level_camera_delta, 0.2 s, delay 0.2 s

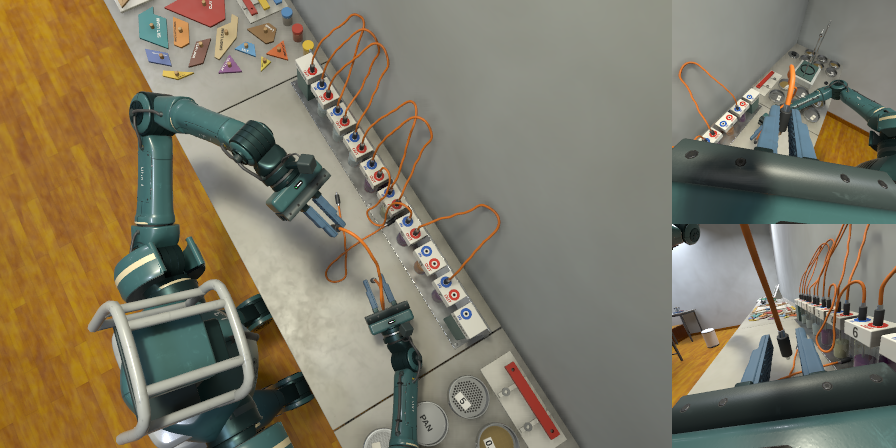R 144 1268 232, -38 -11 92, 93 -7 37, 30. L 32 896 265, 69 46 -56, -63 0 -77, 12. Base. Camera 1429, 4 96 29, 100 -4 0

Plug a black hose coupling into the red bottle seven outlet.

R500500500500500500470 L500500500500500500488 B500500500
